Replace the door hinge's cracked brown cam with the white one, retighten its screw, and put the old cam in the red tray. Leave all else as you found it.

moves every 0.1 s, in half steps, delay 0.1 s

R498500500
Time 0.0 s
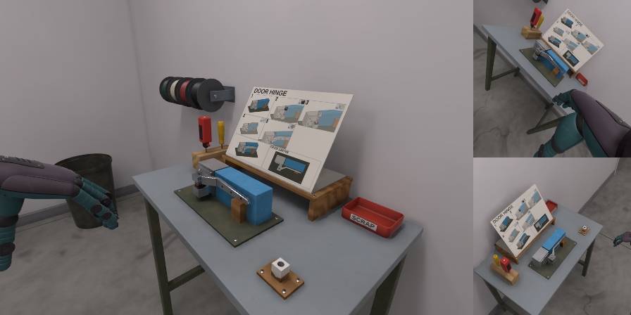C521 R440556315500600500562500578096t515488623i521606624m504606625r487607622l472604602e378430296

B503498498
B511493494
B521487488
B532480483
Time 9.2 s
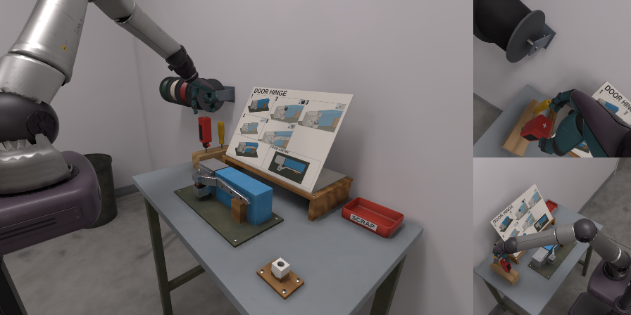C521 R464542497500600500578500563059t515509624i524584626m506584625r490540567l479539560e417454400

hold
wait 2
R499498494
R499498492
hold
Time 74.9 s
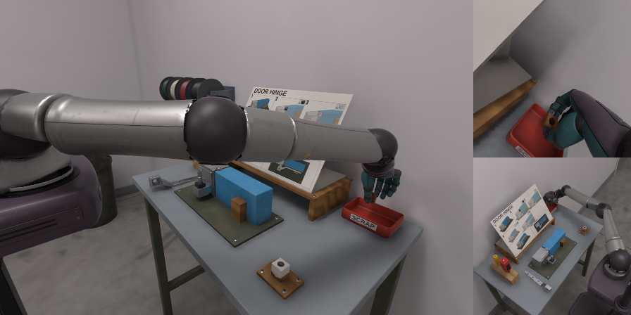C521 R593586398511598514565482574021t515529624i521565625m504565625r487560622l472562610e493523333

R494534505498500500500
R494554505
R496560502
R496554500
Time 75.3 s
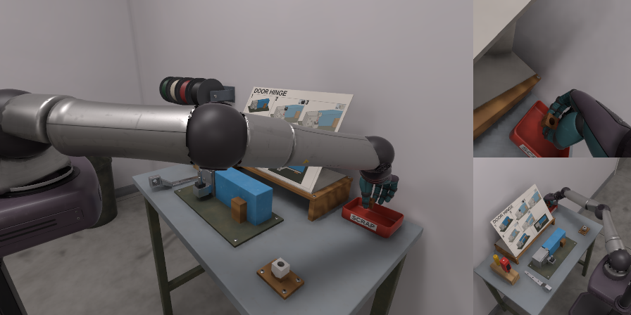C521 R593592398511599513565483574021t516529624i521565625m504565625r487560622l472562610e493525334

R498542500
R496526500
R498512500500500498500
R496502500
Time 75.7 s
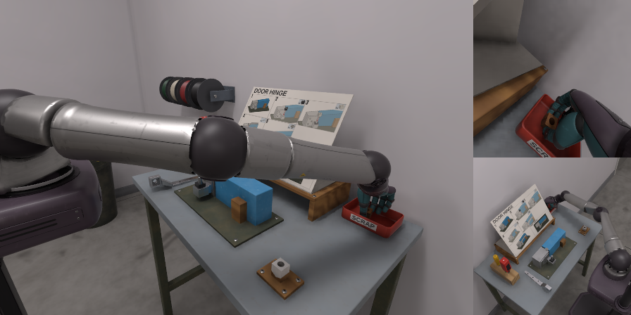C521 R593599398511599513565483574021t516529624i521565625m504565625r487560622l472562610e493530336

hold
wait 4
R496498502
R494498503
hold
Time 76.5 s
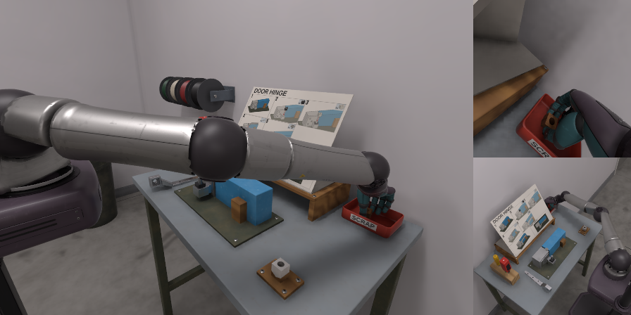C521 R593599398512598513565483574021t516529624i521565625m504565625r487560622l472562610e493531335

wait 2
Rt500509498i500495499m500496499
Rt500503500i500498500m500499500
Rt500499500i500501500m500501500r500501500l500501500
Rt500497500i500503500m500503500r500504500l500504500
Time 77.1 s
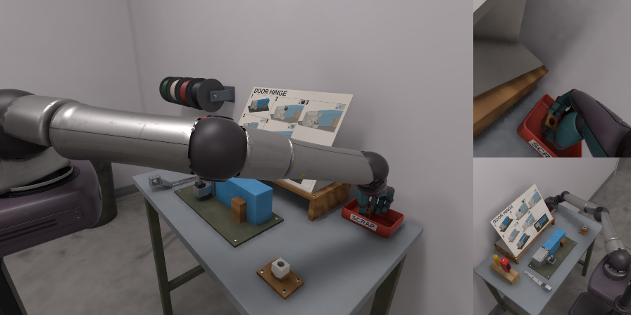C521 R593599399512598513565483574022t516528624i522566625m504565625r487560622l472562610e493530335

Rt500495500i500505500m500505500r500506500l500506500
hold
Rm500503500r500508500l500509500
Rl500507500
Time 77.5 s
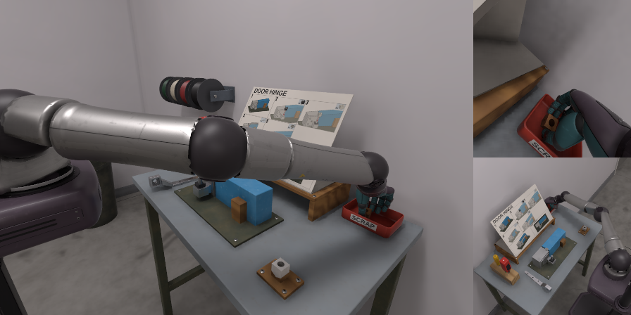C521 R593599399512598513565483574031t516524624i522570625m504570626r487566622l473568610e493530335

hold
Rt499499500l500501500
hold
hold
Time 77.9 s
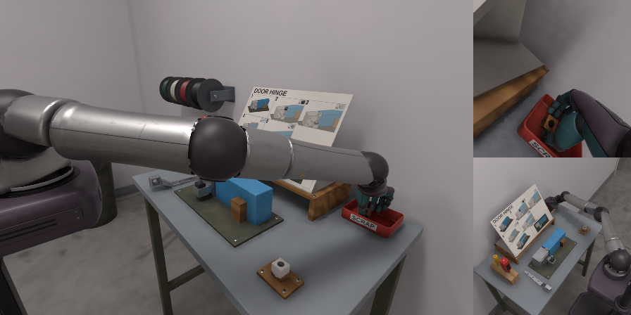C521 R593599399512598513565483574033t516523624i522571625m504571626r487572622l473574610e493530335

hold
R498474500
R498448500
R496414496500502500500e500448480
